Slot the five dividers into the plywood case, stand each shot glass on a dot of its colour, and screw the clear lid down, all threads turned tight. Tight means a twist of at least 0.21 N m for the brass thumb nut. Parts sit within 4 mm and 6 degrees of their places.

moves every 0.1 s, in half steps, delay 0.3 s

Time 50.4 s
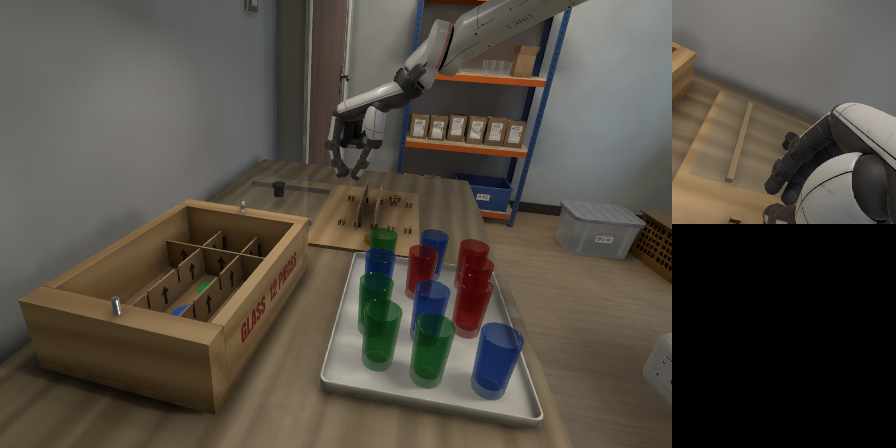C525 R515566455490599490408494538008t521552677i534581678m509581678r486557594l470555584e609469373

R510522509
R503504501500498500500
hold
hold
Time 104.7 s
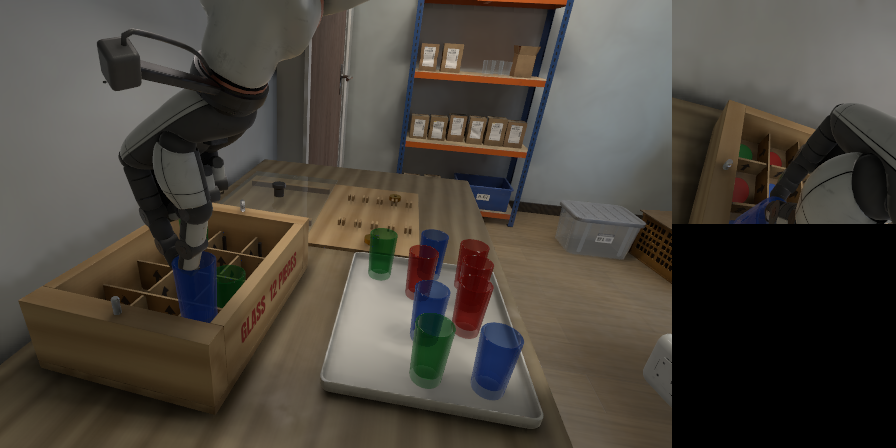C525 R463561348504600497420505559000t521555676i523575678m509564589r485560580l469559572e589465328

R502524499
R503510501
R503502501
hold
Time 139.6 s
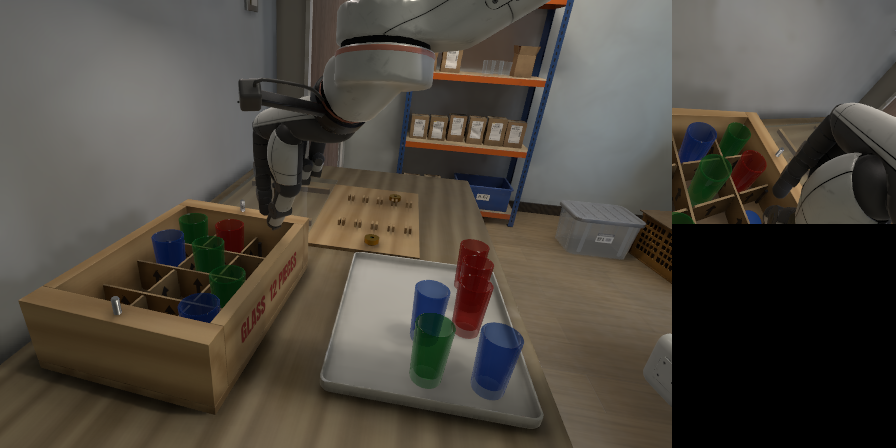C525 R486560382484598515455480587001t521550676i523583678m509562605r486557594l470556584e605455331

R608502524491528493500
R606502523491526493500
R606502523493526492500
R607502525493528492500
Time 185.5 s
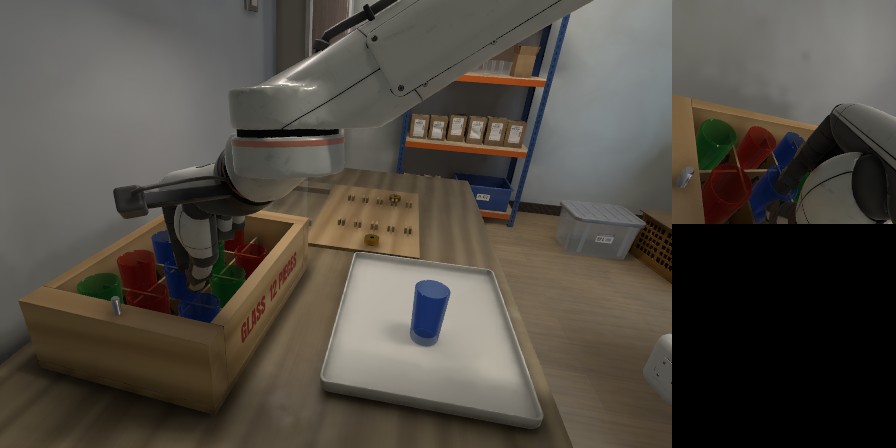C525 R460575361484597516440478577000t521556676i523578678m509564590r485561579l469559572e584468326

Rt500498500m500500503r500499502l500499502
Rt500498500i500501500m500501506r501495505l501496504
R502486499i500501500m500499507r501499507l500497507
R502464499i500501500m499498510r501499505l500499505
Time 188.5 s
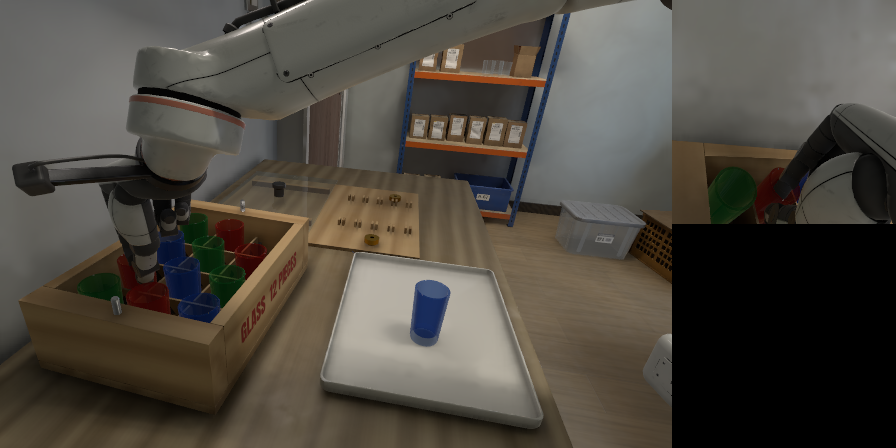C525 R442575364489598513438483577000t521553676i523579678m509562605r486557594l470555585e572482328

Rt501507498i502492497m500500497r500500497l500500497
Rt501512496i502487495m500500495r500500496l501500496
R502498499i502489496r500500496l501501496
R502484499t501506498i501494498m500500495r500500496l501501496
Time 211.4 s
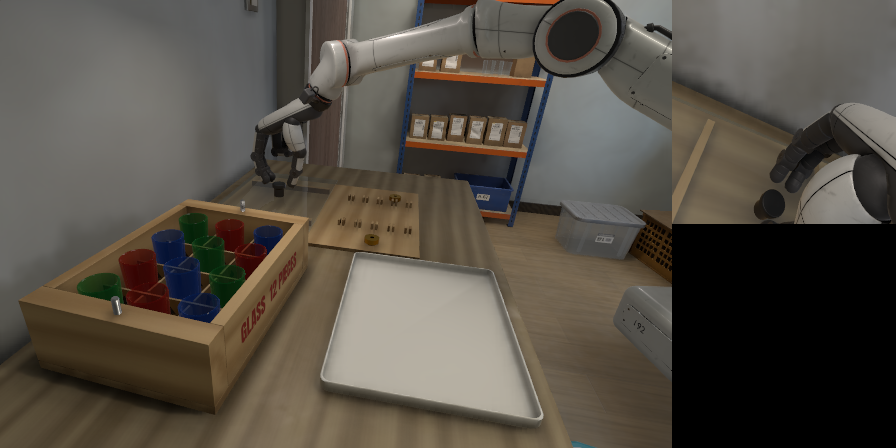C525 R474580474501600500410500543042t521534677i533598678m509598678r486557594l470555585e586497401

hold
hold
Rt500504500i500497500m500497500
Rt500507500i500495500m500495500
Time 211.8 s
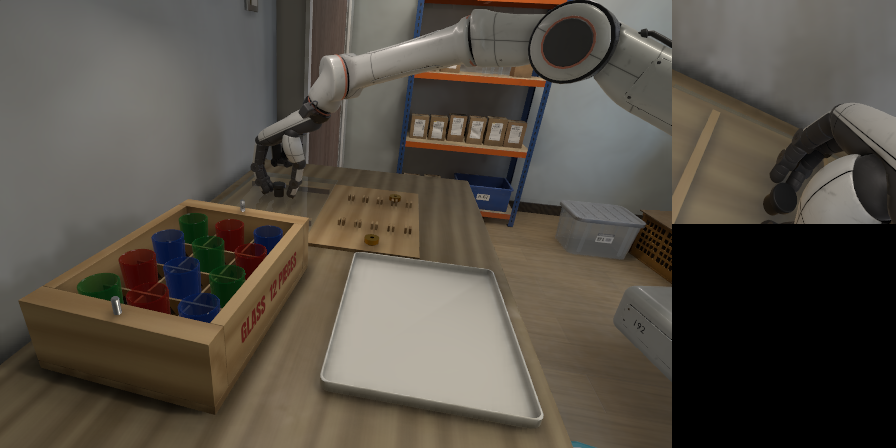C525 R474585474500600500410500543042t521534677i533598678m509598678r486557594l470555585e586499402

Ri500494500m500494500
Rt500507500i500494500m500494500
Rt500506500i500494500m500494500
Rt500506500i500494500m500494500
Rt500507500i500494500m500494500
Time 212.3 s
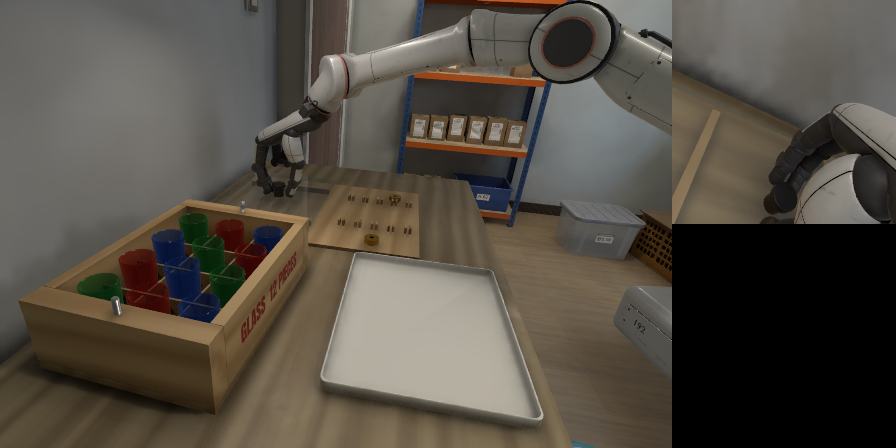C525 R474585474500600500410500543035t521538677i533594678m509594678r486557594l470555585e586499402

Rt500507500i500499500m500494500
Rt500507499m500499499
Rt501508497i500495498m500497498r500500499l500500499
Rt502519494i499488497m499491496r500500496l500500497
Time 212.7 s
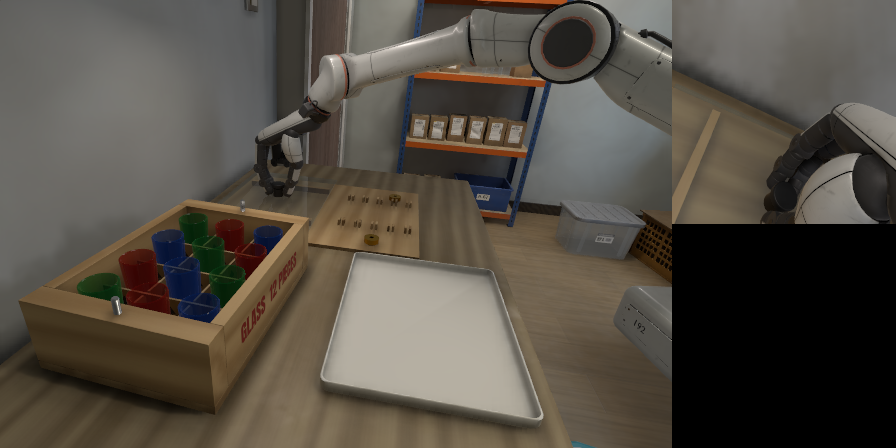C525 R474585474500600500410500543022t521544677i533587679m509587678r486557594l470555585e586499402

Rt503528489i497483494m499485493l500500496
R504494499t503531488i497483494m499484493r500500496l501501496
R504474499r499500496l501501496
R502444499i497483494r499500496l501501496
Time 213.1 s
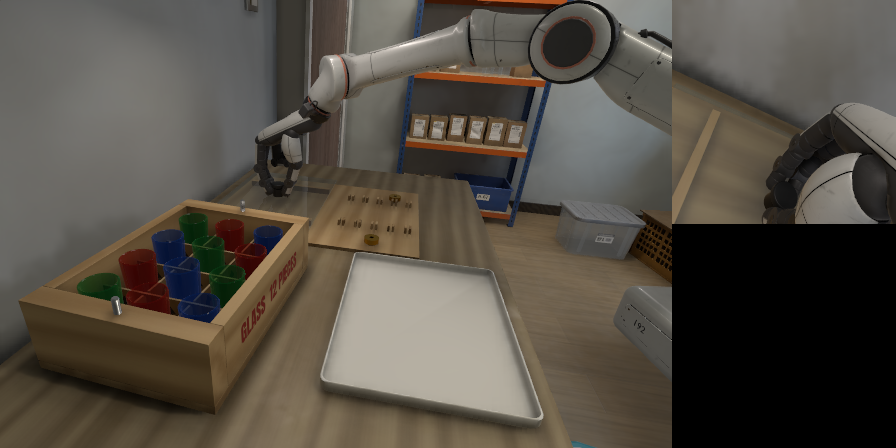C525 R474585474500600500410500543015t521549677i534586678m509585678r486557592l470555584e586499402

R501408497t503529489r500501496l500501497
R502388495r500501496l500501497
R501384491
R500394478r500501496l500501497
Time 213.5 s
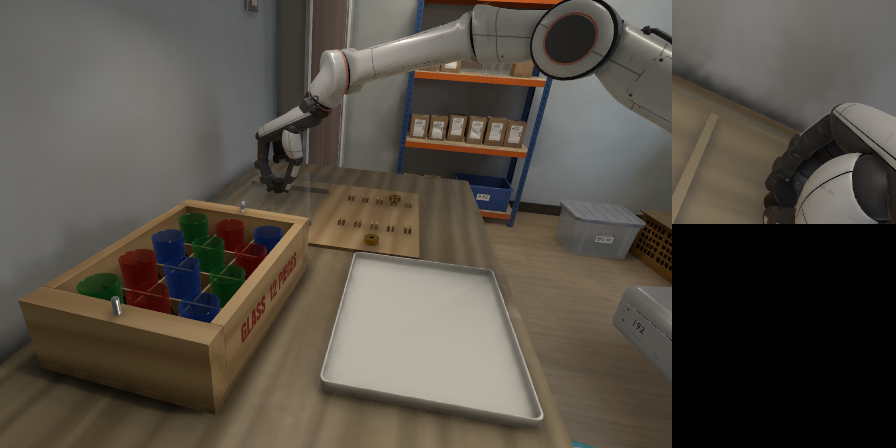C525 R474581475500600500410500543013t522550676i535585678m508584678r486557587l470556578e586498401

R495430444
R489468407
R487492389499502498500r499502498l500501498
R488494389
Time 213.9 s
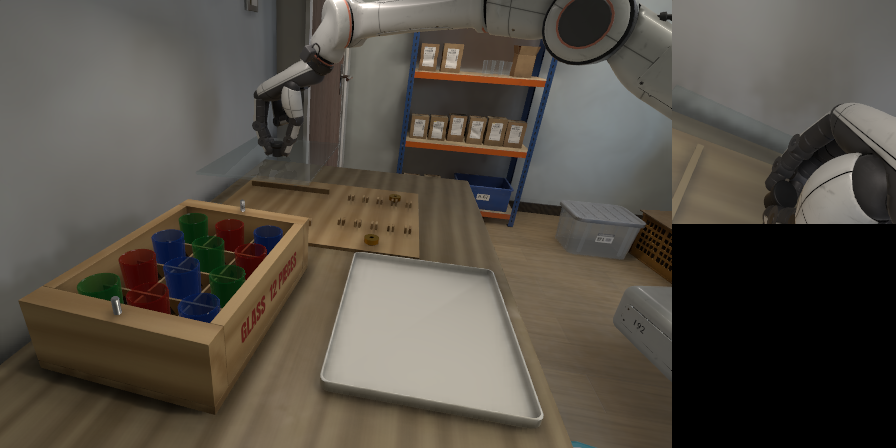C525 R474561474500600500410500544013t522550676i535585678m508584678r486558583l470558575e588492399

R488494389500502500500
R488492389500502500500
R487494389498502501500
R487494391498502501500
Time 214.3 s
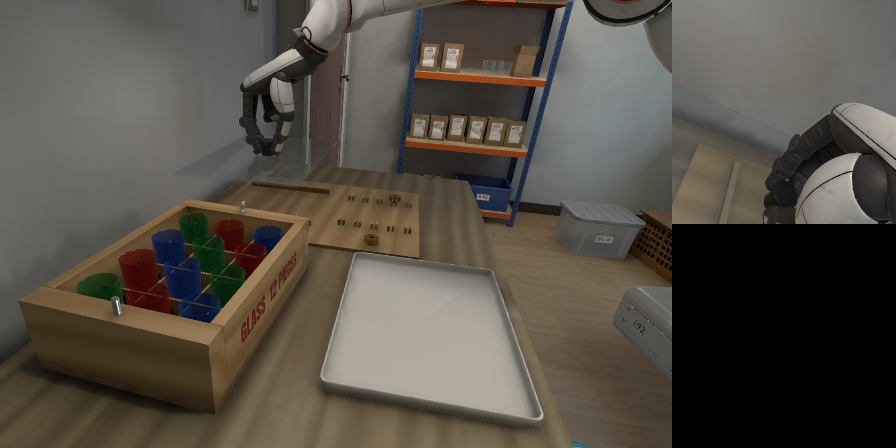C525 R471555451500600500410500544013t522550676i535585678m508584678r486560580l469559572e591479387

R489496390499502498500
R488494393499502498500
R488494397498502501500
R490494409498502501500
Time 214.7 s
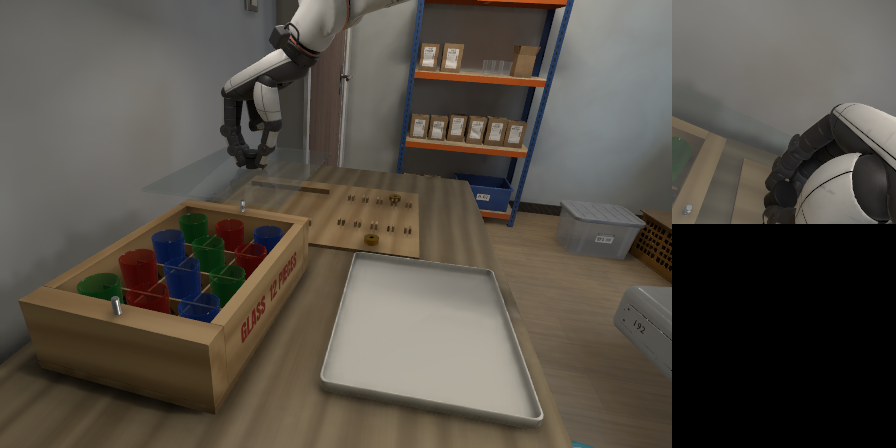C525 R468554430499600500411499546013t522550676i535585678m508584678r486560580l469559572e593471376

R493494434
R497494458
R500496483
hold
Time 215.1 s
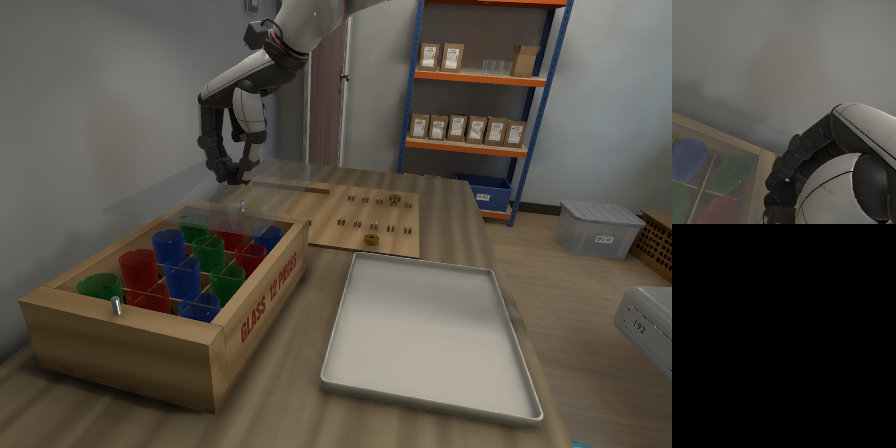C525 R464554405499600500412499548013t522550676i535585678m508584678r486560580l469559572e594468367

R503496501
hold
hold
Rt502529489i496482493m500486494r500501500
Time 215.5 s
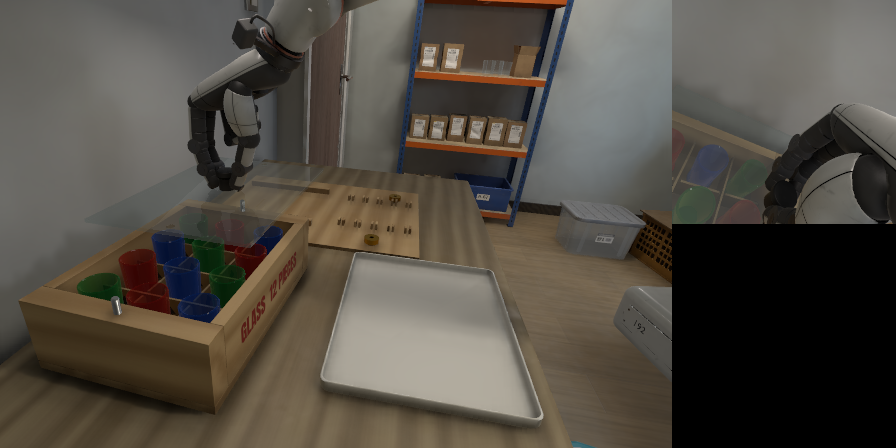C525 R463554399500600500412500548013t522550676i535585678m508584678r486560580l469559572e594468365

hold
R503496501
hold
hold
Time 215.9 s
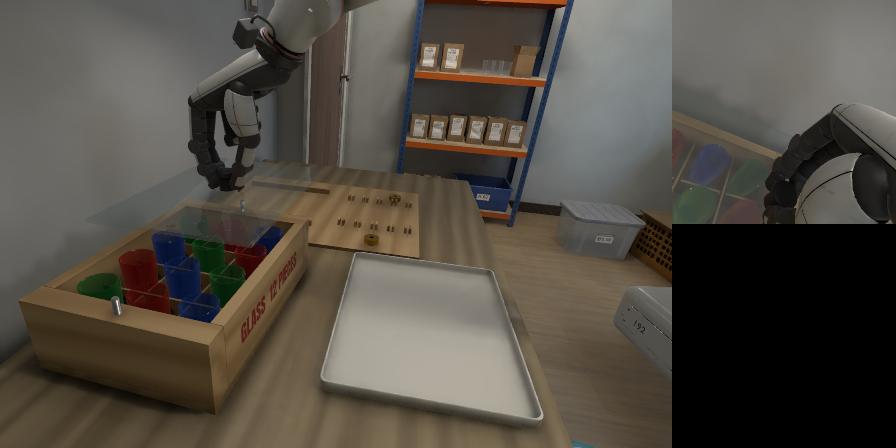C525 R463554399500600499412500548013t522550676i534585678m508584678r486560579l469559572e594468365

hold
B501504500
B504516499
B507532498
B510544497
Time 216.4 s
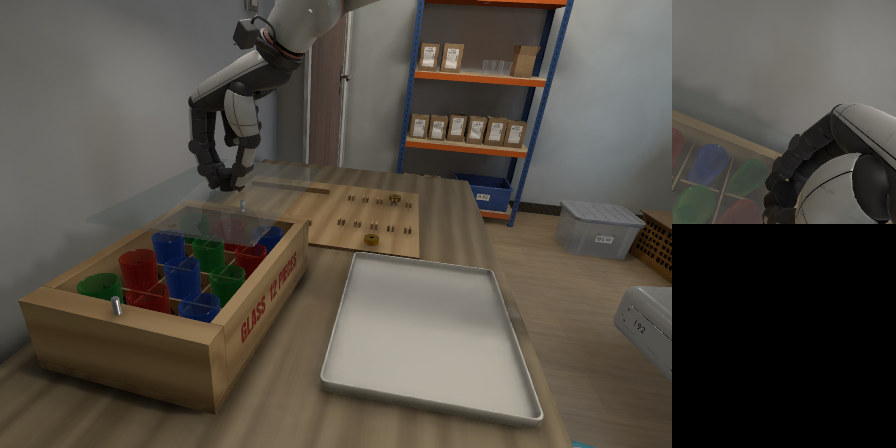C525 R463554400500600499412500548013t522550676i534585678m509584678r486561580l469559572e594468365

B511549497
B510547497
B508537498
B505522499
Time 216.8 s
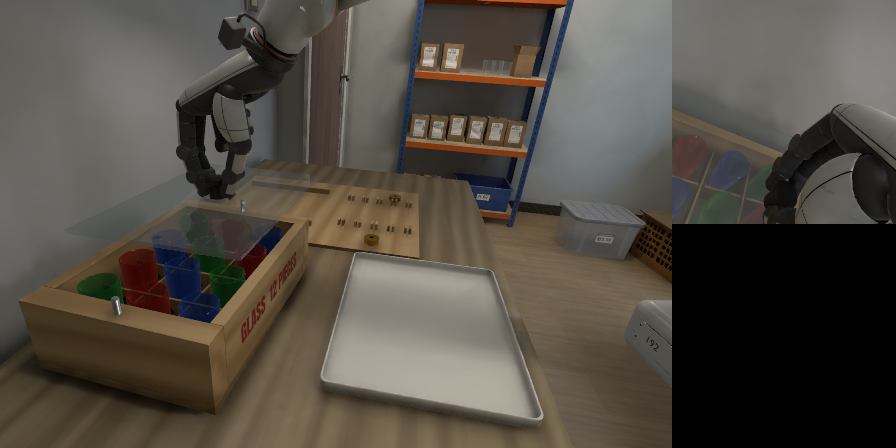C525 R461554388500600499412500548013t522550676i534585678m509584678r486561580l469559572e592468353

hold
hold
hold
hold
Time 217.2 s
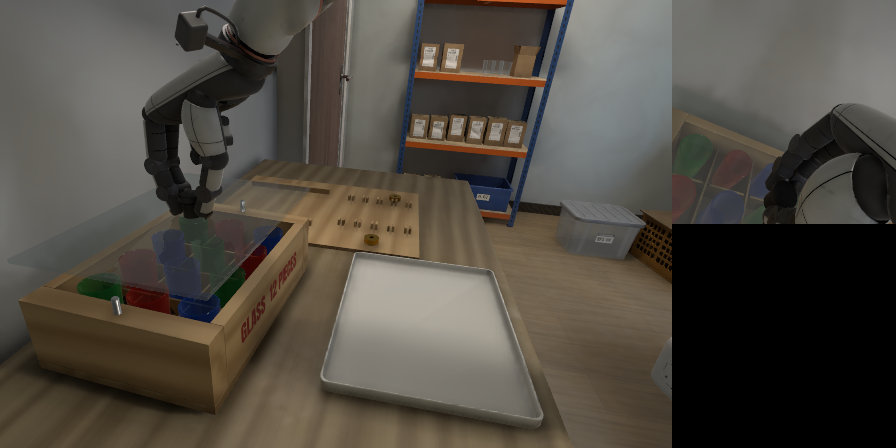C525 R458554372500600500413500549013t522550676i534585678m509584678r486561580l469559572e589468337

hold
hold
hold
R501508497
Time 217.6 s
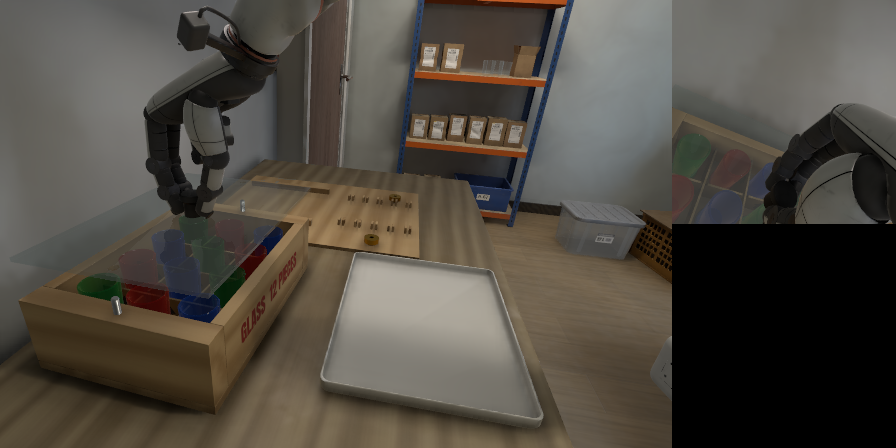C525 R459554374500600499413500549013t522550676i534585678m509584678r486561580l469559572e589468338

R500518496
R501514497
R502498499
hold
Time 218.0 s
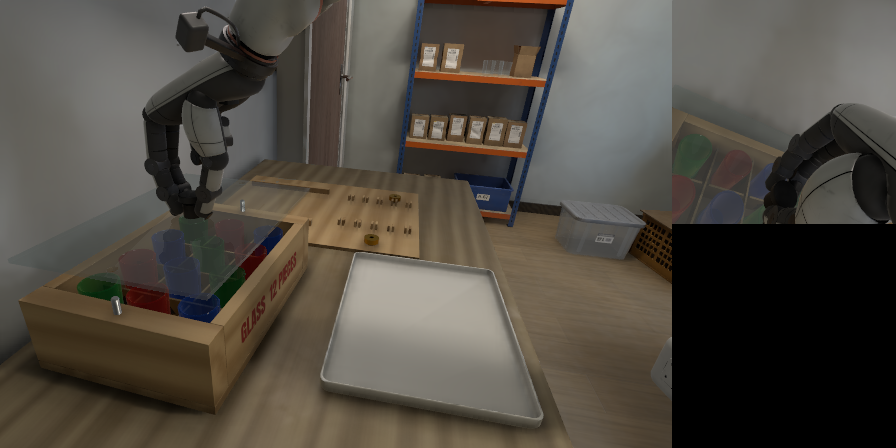C525 R458555373500600499413500549013t522550676i534585678m509584678r486561580l469559572e588468337

hold
R502504499503500503500
R503512497504502505500
R503518497
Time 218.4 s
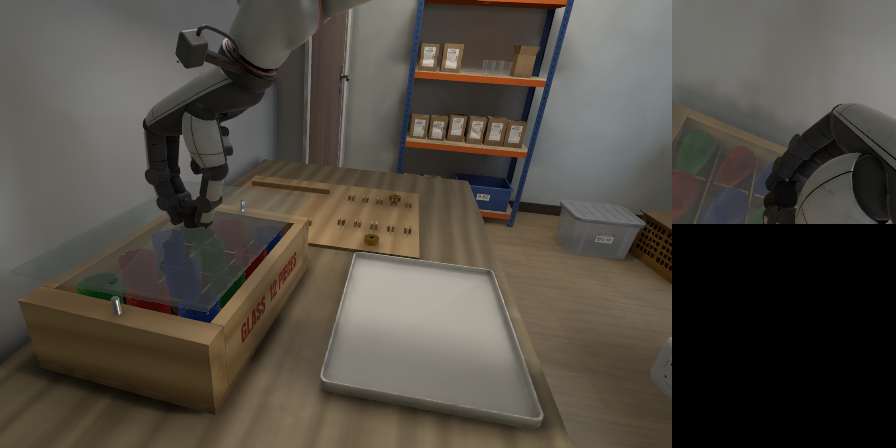C525 R458558373500600499413500549013t522550676i534585678m509584678r486561580l469559572e588468337

R501518497
R502524499
R502524499
R503512501
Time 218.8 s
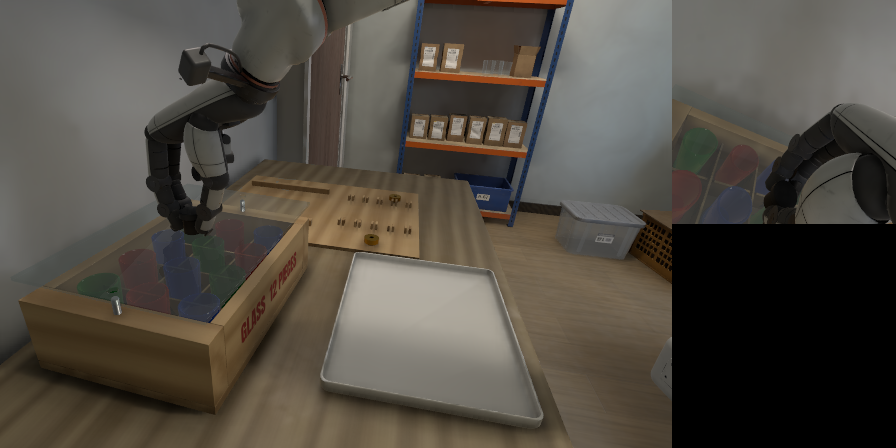C525 R458560372498600501413498549013t522550676i534585678m509584678r486561580l469559572e588468337

R503500501t502528490i496481493
hold
hold
R502498499t501514496i498490497m500493497
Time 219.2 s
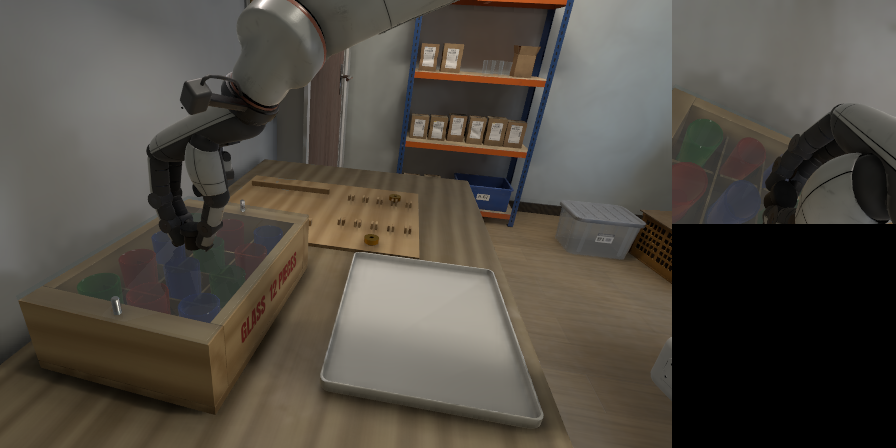C525 R458566372498600501413498549013t522550676i534585678m509584678r486561580l469559572e587469337

Rt500501500i501500500m500499500
Rt500499500i500501500m500501500
Rt500499500i499502500m500502500
Rt500498499i499502499m500502499
Rt500498500i500502500m500503500
Rt500491500i500508500m500509500r500499502l501498504
Rt500490500i499509500m500510500r500497509
Rt500490500i499506500m500507500r500499507l501498508
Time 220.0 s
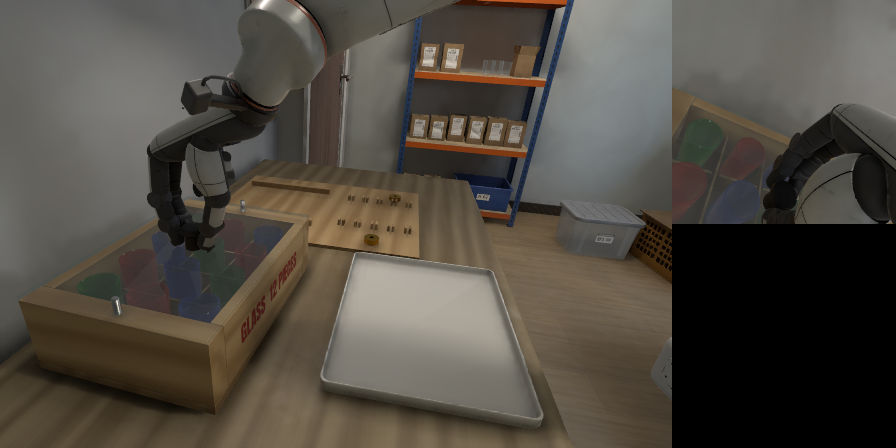C525 R458566372498600501413497549019t522547677i534588678m509586678r486561580l469559572e587469337

Rt500495500r500499504l501498507
Rt500499500r500500503l500500505
Rl500500502
R502486499r500500503l500500503
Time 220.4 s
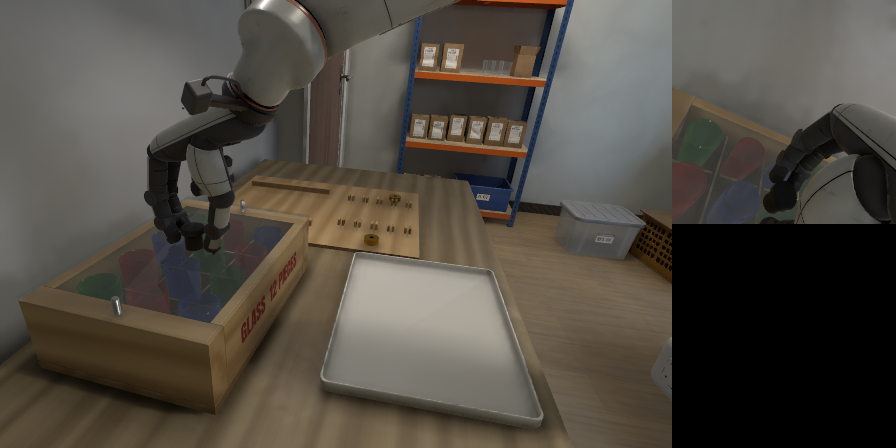C525 R458566372498600501413497549039t522536676i534596678m509596678r486559587l469557579e587469337

R502460499r500500503
R511440511500502500500t500501500r500500503
R528434532500506500500l501500501
R546452555500510500500i500498500m500499500r500499502
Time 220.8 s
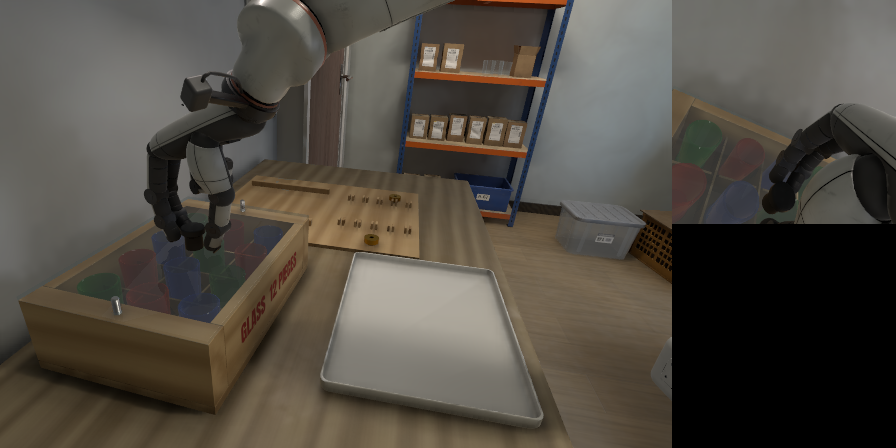C525 R458564372498600501413497549039t522536676i534596678m509596678r486558590l469556583e587469337

R557480572500514500500t500506499i500495499m500496499r500499500l501500499
R563500580499516498500t500502500i500498500m500499500r500499501l500499500
R566506583497516499500t500507499i500496499m500496499r500500498l500500498
R564504582500516500500t500498500i500502500m500501500r500500501l500500501
